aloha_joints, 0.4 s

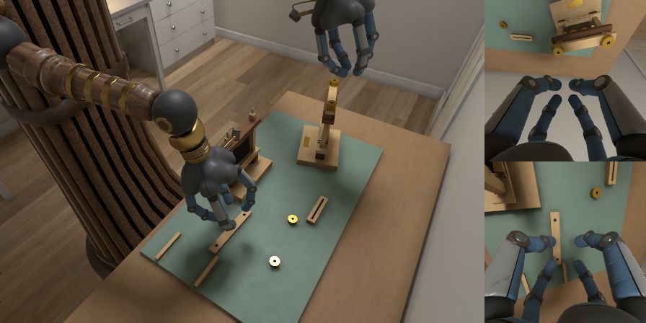R joints 18 -17 -18 103 -3 -69 58, 502 -188 101, 32 3 -95, 50 -86 14, 54, tips 0 -37 179, 37 0 179, 0 37 179, -37 0 179. L joints 58 40 -93 110 27 -85 -3, 674 159 329, 39 -6 -92, -59 75 -29, 26, tips 0 23 178, 23 0 179, 0 -23 179, -23 0 179. Torso joints 692. Base. Camera 714 -577 720, -29 64 -72, 92 40 -2
[1.007, 0.700, -1.628, 1.927, 0.468, -1.491, -0.047, 0.13, 0.000, 0.023, 0.178, 0.023, 0.000, 0.179, 0.000, -0.023, 0.179, -0.023, 0.000, 0.179, 0.307, -0.291, -0.315, 1.803, -0.051, -1.196, 1.018, 0.28, 0.000, -0.037, 0.179, 0.037, 0.000, 0.179, 0.000, 0.037, 0.179, -0.037, 0.000, 0.179, 0.692, 0.000, 0.000, 0.000]

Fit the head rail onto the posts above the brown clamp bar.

[1.007, 0.700, -1.629, 1.927, 0.467, -1.491, -0.047, 0.14, 0.000, 0.023, 0.178, 0.023, 0.000, 0.179, 0.000, -0.023, 0.179, -0.023, 0.000, 0.179, 0.308, -0.294, -0.312, 1.794, -0.047, -1.177, 1.013, 0.28, 0.000, -0.037, 0.179, 0.037, 0.000, 0.179, 0.000, 0.037, 0.179, -0.038, 0.000, 0.179, 0.692, 0.000, 0.000, 0.000]
